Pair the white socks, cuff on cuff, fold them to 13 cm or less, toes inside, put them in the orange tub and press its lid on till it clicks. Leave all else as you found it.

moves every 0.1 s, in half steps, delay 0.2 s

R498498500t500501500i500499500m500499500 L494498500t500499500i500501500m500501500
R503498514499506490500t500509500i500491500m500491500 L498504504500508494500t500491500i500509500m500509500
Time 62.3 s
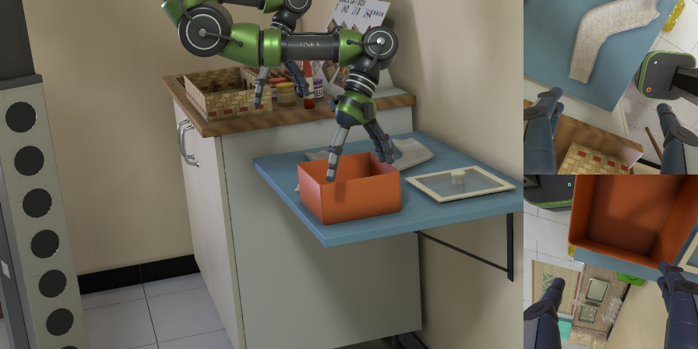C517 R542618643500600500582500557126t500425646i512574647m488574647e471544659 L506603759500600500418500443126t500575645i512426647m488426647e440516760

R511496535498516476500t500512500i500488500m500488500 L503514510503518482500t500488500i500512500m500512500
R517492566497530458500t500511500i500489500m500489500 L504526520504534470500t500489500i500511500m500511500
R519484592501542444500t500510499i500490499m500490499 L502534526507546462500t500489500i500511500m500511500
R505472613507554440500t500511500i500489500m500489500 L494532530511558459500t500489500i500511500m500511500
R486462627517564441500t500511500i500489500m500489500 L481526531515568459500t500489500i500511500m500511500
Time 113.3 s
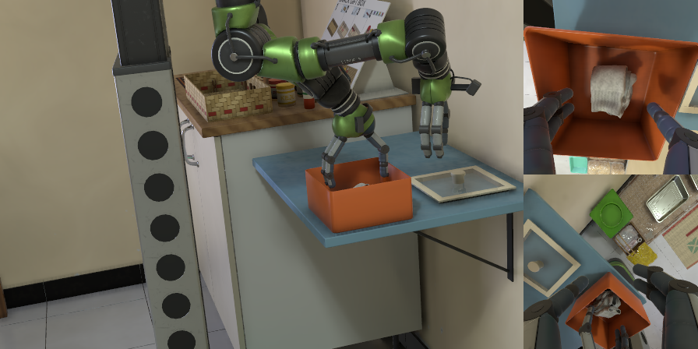C517 R580608634500600500458500409062t500460645i512539646m488539646e489555641 L542626660500600500597500523104t500561646i512440647m488440647e486552731

R508504527500498500500 L479434613502474500500
R520510552500496500500 L475468636502470500500
R533518581 L472494648502466500500
R544524602500494500500 L471504652502464500500
R549528614500494498500 L471506652502464500500
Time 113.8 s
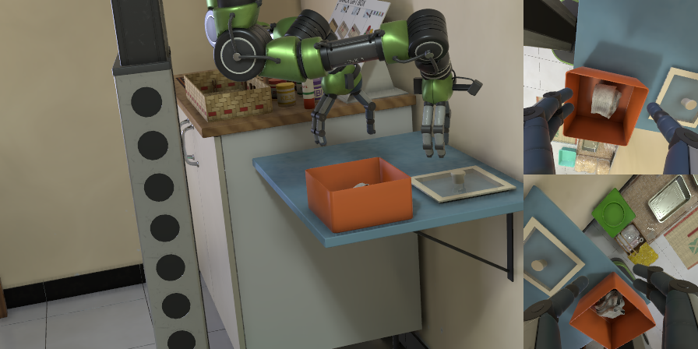C517 R582610639500600500459500409062t500460645i512539646m488539646e490555641 L538609680500600499592500538104t500561646i512440647m488440647e479554746

R550528619500492498500 L471506652502466500500
R550528621502492498500 L472506650502466500500
R548528620 L470506648500466500500
R547528614502494498500 L472504640500466498500
R543530606500494498500 L473504632502470498500
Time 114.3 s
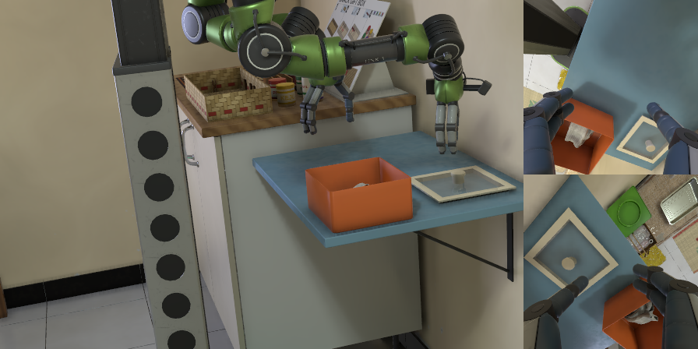C517 R593616664500600500464500407062t500460645i512539646m488539646e499554641 L532610712500600499579501561104t500561646i512440647m488440647e464553766

R537538585 L476504616502472498500
R527548564502496498500 L480504603502476500500
R517552540 L483502585502480500500
R508548519 L484502567502484500500
R502532506 L488502543
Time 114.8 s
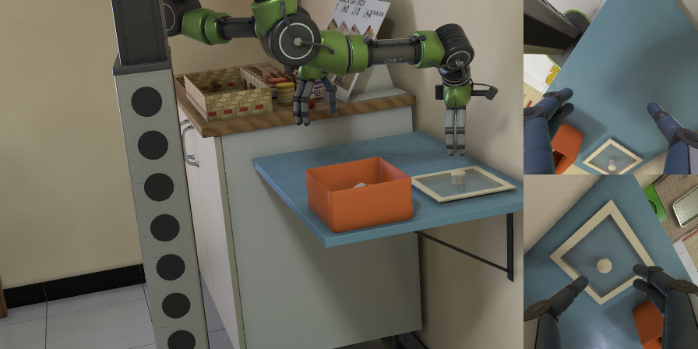C517 R601625684500600500467500406062t500460645i512539646m488539646e512552647 L527611739500600499565501576104t500561645i512440647m488440647e445547772

R498516500500500500500
hold
hold
hold
hold
hold
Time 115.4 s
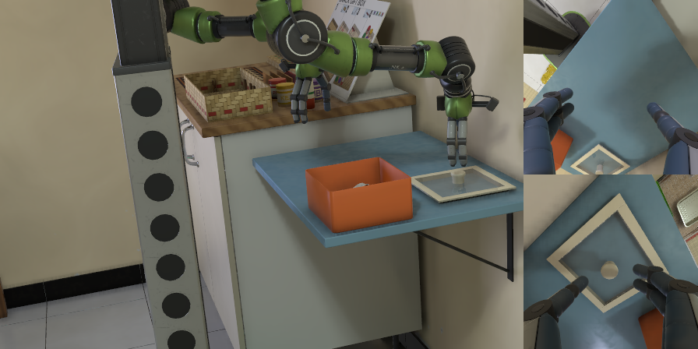C517 R602630685500600500468500405062t500460645i512539646m488539646e516551648 L526612746500600500560500580104t500561645i512440647m488440647e438544769

R498498498
hold
R500498498
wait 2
R498512500t500505500i500495500m500495500
R496528502
R496542504t500505500m500495500
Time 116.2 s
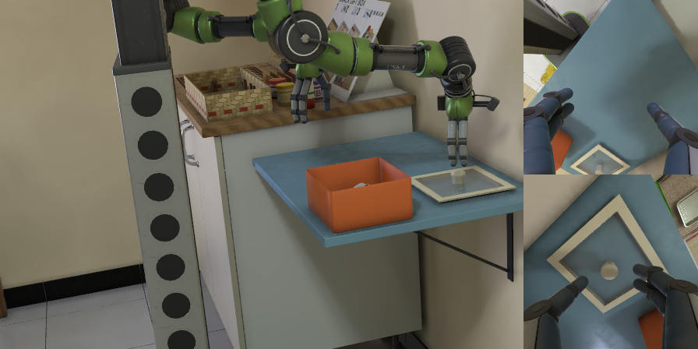C517 R602630685500600500468500405062t500460645i512539646m488539646e516551648 L526612746500600500560500580104t500561645i512440647m488440647e438544770

R496548504t500505500i500495500m500495500
R498544502500500498500t500505500i500495500m500495500
R498538500t500505500i500495500m500495500
R498526500t500505500i500495500m500495500
R498518500t500505500i500495500m500495500
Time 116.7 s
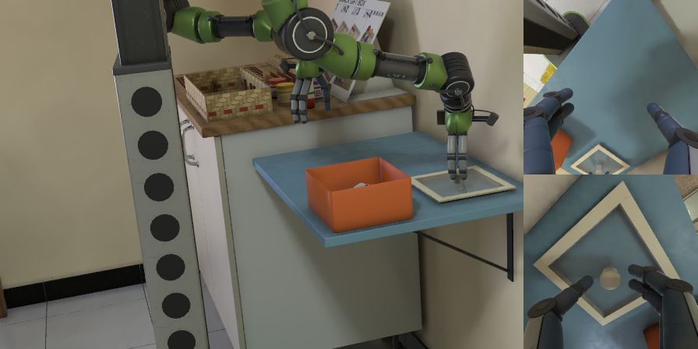C517 R601639686500600500468500405047t500468645i512531646m488531646e519550649 L526612746500600500560500580104t500561646i512440647m488440647e438544770

Rt500505500i500495500m500495500
Rt500505500i500495500m500495500
Rt500504500i500495500m500495500
Rt500504500i500496500m500495500
Rt500504500i500496500m500495500
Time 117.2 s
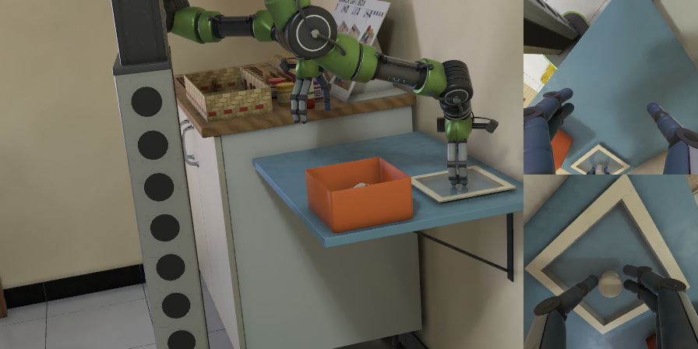C517 R601642686500600500467500405032t500475645i512525646m488524646e520549649 L526612746500600500560500580104t500561645i512440647m488440647e438544770

Rt500504500i500496500m500495500
Rt500504500i500496500m500495500
R498496498t500502500i500496500m500495500
R496476498t500499500i500496500m500501500
R494452496i500496500m500501500
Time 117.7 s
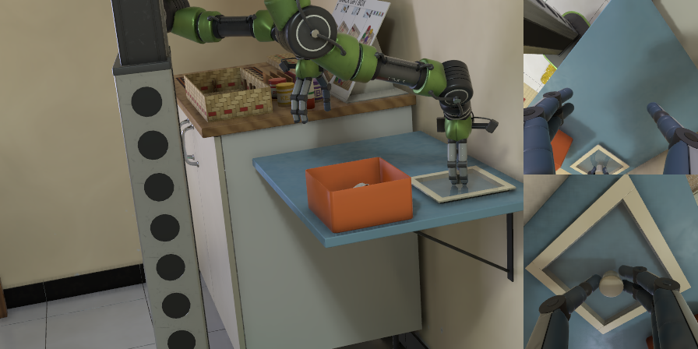C517 R601642686500600500468500405022t500479646i512519646m488519647e520549649 L526612746500600500560500580104t500561645i512440647m488440647e438544770

R490420495i500496500
R487394493i500496500
R481378490i500495500
R473374484i500495500
R454384472i500495500
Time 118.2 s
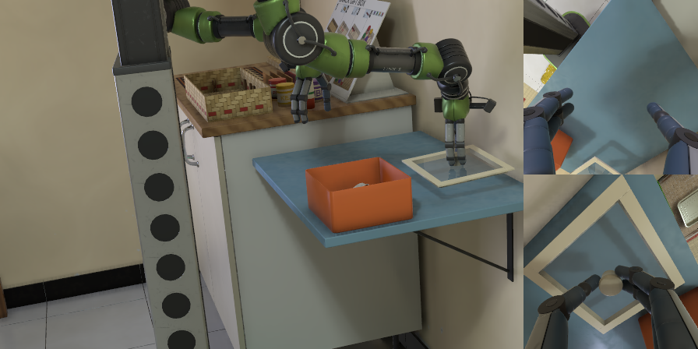C517 R600628685501600500468500405022t500478646i512514647m488520647e514551647 L526612746500600500560500580104t500561645i512440647m488440647e438544770

R433400460t500504499i500498499m500496499
R410430448t500509497i500496497m500492497
R394458441500498502500t500514495i500493496m500489496
R387480437i500492496
R385490434m500490497
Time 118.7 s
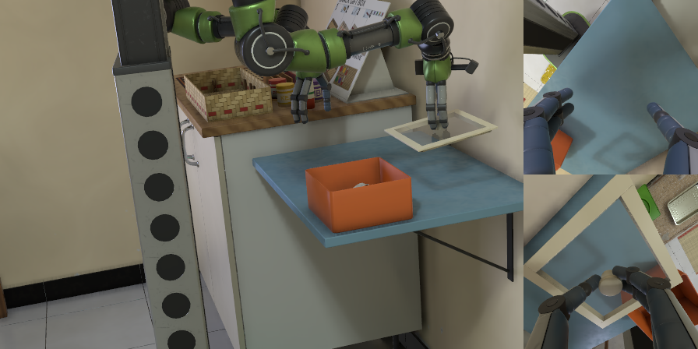C517 R588607677501600500467501405017t500480645i512510646m488518646e499554643 L526612746500600500560500580104t500561646i512440647m488440647e438544770

R387494437
R391494439i500493498m500489497
R402494446i500494498
R416494453
R431496460
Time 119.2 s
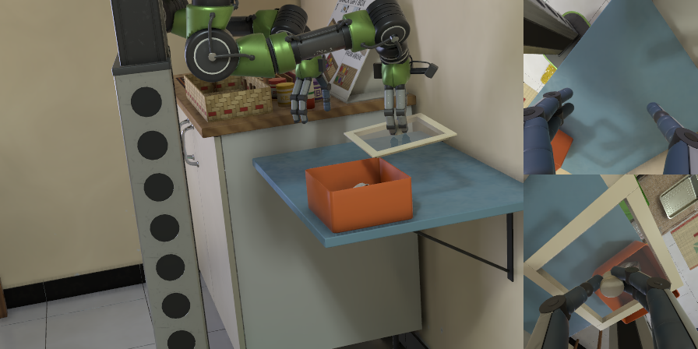C517 R564605663501600501468501405014t500482644i512509645m488518646e474553640 L526612746500600500560500580104t500561646i512440647m488440647e438545769

R444496469
R464498479
hold
hold
hold
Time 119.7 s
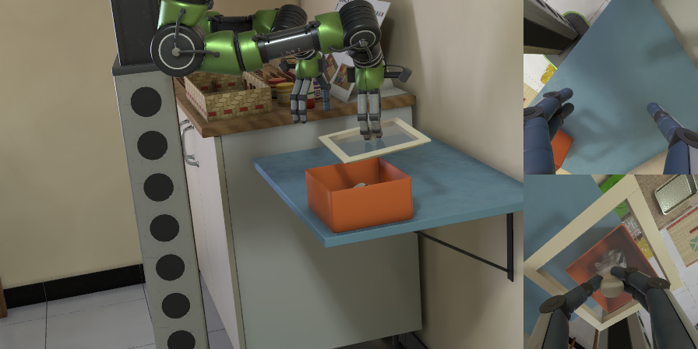C517 R551604656501600501468501405014t500482644i512508645m488518647e460550642 L526612746500600500560500580104t500561645i512440647m488440647e438545769

hold
hold
Rt500510497m500488496
R500500500
hold
hold
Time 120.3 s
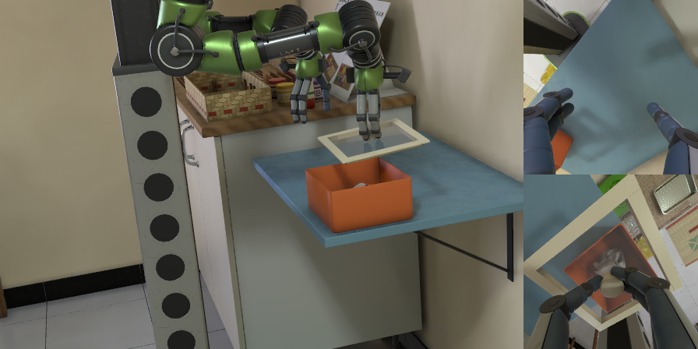C517 R551604656500600500468500405014t500482644i512508645m488518647e459550642 L526612746500600500560500580104t500561645i512440647m488440647e438544770

R484520505498496504500
R469540510495494510500
R457558513493492511500
R459564513493492511500
R469562510
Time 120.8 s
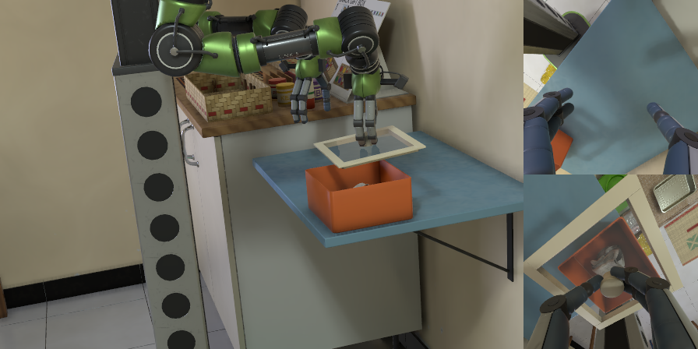C517 R548608657497600498470498405014t500482644i512508645m488518647e458550642 L526612746500600500560500580104t500561645i512440647m488440647e438544770

R481554507498498506500
R492540503
R498528500
R500520500
R500514500
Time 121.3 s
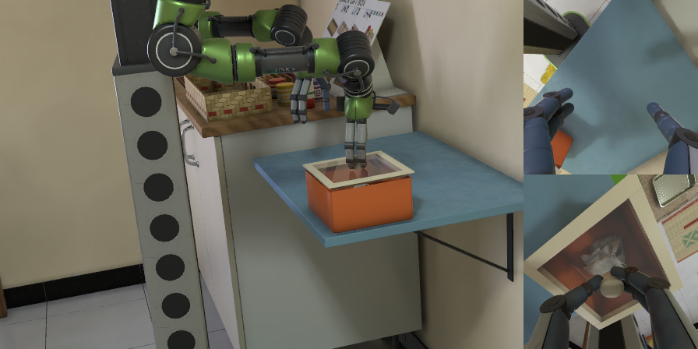C517 R543620658492600495473493404014t500482644i512508645m488518647e458549639 L526612746500600500560500580104t500561645i512440647m488440647e438544770

R498514500
R498518500
R498524500i500496499m500487495
R498526498i500494498m500489497
R498526498
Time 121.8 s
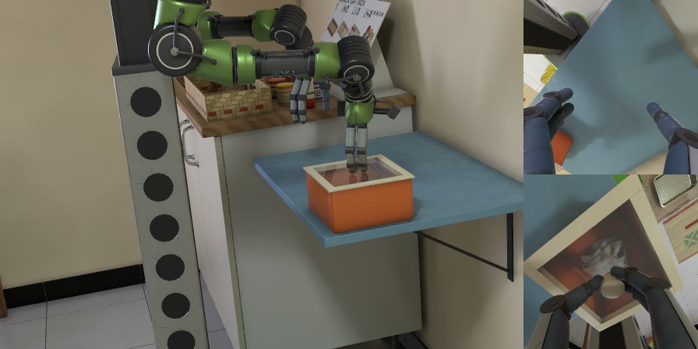C517 R543622658492600496473494404013t500483644i512508645m488519647e458549639 L525612746500600500560500580104t500561645i512440647m488440647e438544769

R498522498
R498514498
R498502498
R498494498
R498490498
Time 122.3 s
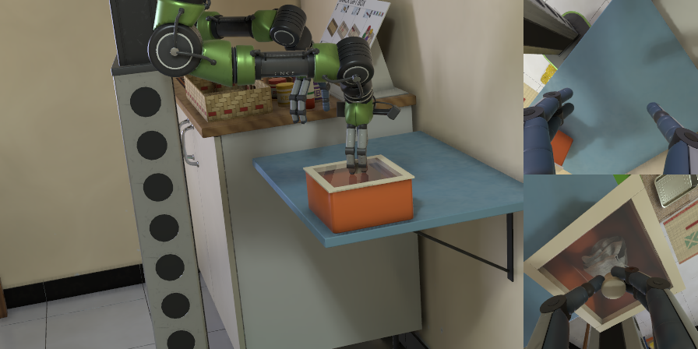C517 R543622659493600496473494404013t500484643i512509645m488520647e458549639 L525612746500600500560500580104t500561646i512440647m488440647e438544769

R498490498
R498492500t500510496 L498498500
R498500500
R498508500
R500510500
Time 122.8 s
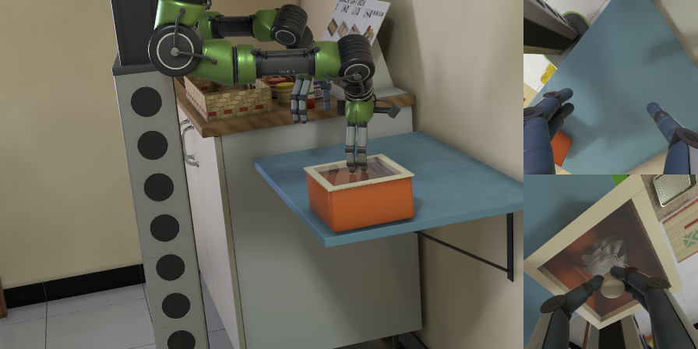C517 R543621658492600495473493404013t500483644i512508645m488519647e458549639 L526612746500600500560500580104t500561645i512440647m488440647e438545770

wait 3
R500508500t500505499i500497499m500494498
R500510500t500500501i500499500m500499500
Rt500498500i500501500m500501500
R500508498t500496500i500503500m500502500
R498506498t500495500i500504500m500503500
R498502498t500489502i500514501m500507500
R498498500t500477502i500529501m500517499
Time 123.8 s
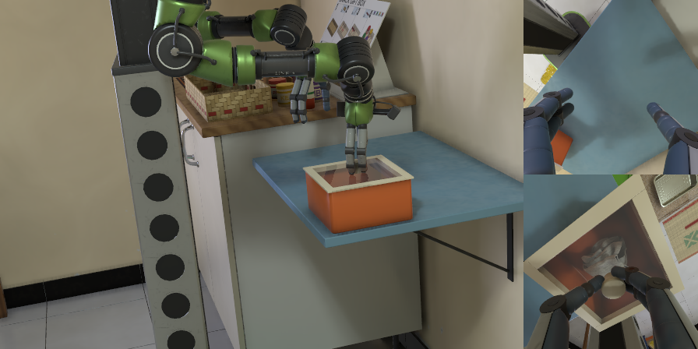C517 R543622658492600495473494404015t500483643i512509645m488521647e458549639 L525611746500600500560500580104t500561645i512440647m488440647e438544770

R498492500t500464502i500540500m500525499
R498474500t500462500i500526500m500517499
R500454500t500469498i500511500m500509500
R506426497500500498500t500495500i500499500m500501500
R515408489t500511501
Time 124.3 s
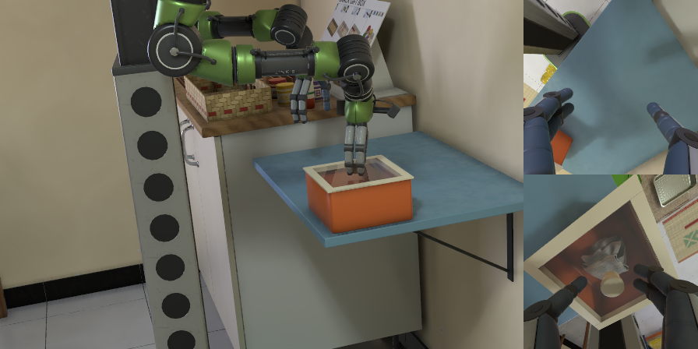C517 R543621658492600496473494404074t500452645i512544646m488542647e458549639 L526611746500600500560500580104t500561645i512440647m488440647e438545770

R534408477502500494500t500516502
R551420466505500492500
R559440461505500492500
R562458459505500492500t500502500
R553470464502498494500
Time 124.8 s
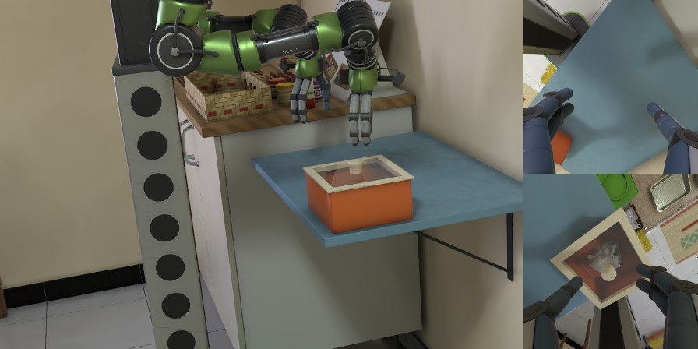C517 R548603655495600497473496404072t500454645i512543646m488543647e460550642 L526611746500600500560500580104t500561645i512440647m488440647e438545770

R543478469502498494500
R526486482
R513494491
hold
hold
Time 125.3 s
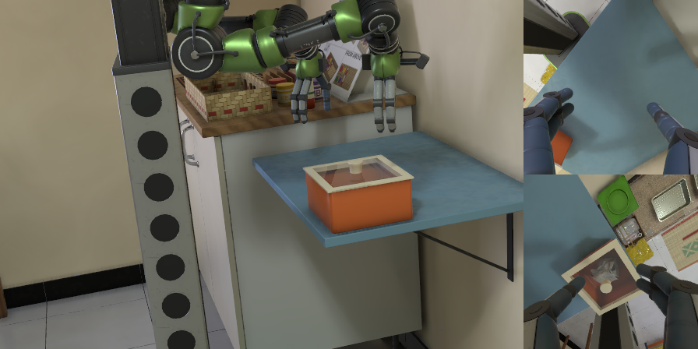C517 R559596648500600500474500404070t500455645i512543646m488543647e470553644 L526612746500600500560500580104t500561645i512440647m488440647e438544770

hold
hold
hold
hold
hold
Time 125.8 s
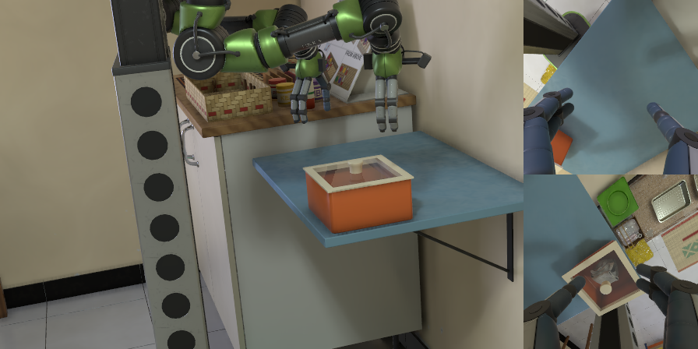C517 R559596648500600500474500403070t500455645i512543646m488543647e470553644 L526612746500600500560500580104t500561645i512440647m488440647e438545770

hold
hold
hold
hold
hold
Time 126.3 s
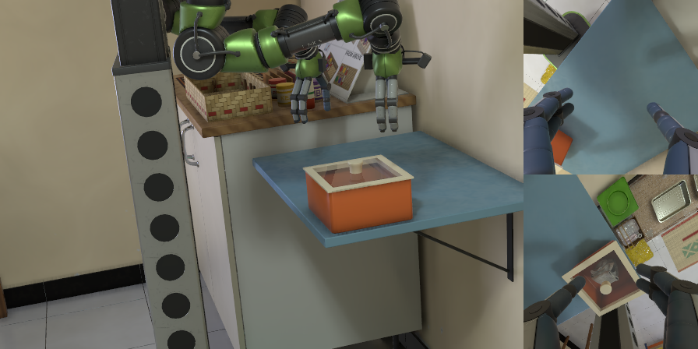C517 R559596648500600500474500403070t500455645i512543646m488543647e470553644 L526612746500600500560500580104t500561645i512440647m488440647e438545770

done
